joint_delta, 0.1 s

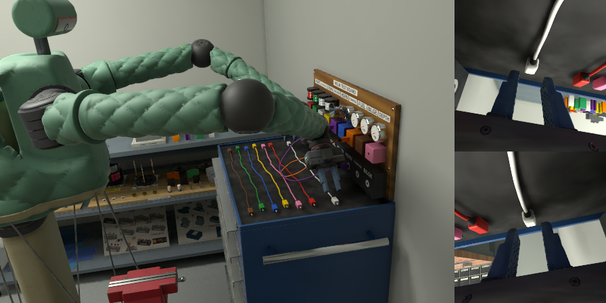R joints 98 39 -118 90 -107 105 -30, 832 -385 40, -11 -69 -72, 99 -16 0, 28. L joints 99 10 -122 75 80 -98 144, 909 78 41, 12 69 -72, -98 18 0, 28. Torso joints 761. Camera 293 -1282 587, 22 90 -37, 96 -28 -10

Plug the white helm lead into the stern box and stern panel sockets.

R499501499500498498499500 L498500500499499501500500
